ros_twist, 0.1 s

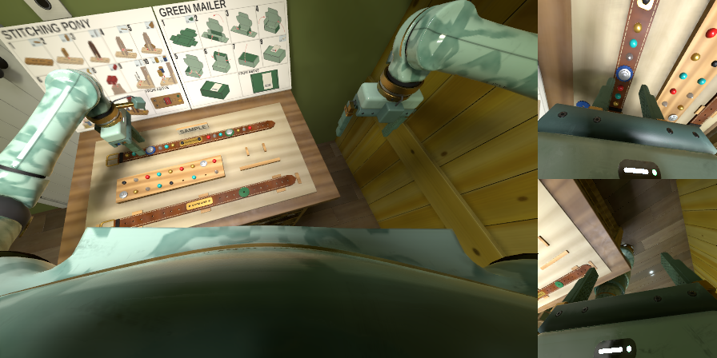R 409 -240 1028, -1 0 -100, 0 -100 0, 110. L 443 421 909, -1 0 -100, -94 -33 1, 43. Base. Camera 109 0 1398, 40 0 -91, 0 -100 0

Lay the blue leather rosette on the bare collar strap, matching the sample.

right_twist: {linear: {x: 0.000, y: 0.000, z: 0.000}, angular: {x: 0.00, y: 0.00, z: 0.00}}
right_gripper: {position: 0.110}
left_twist: {linear: {x: 0.090, y: 0.216, z: 0.001}, angular: {x: -0.04, y: -0.03, z: -0.12}}
left_gripper: {position: 0.043}
cmd_vel: {linear: {x: 0.000, y: 0.000}, angular: {z: 0.00}}
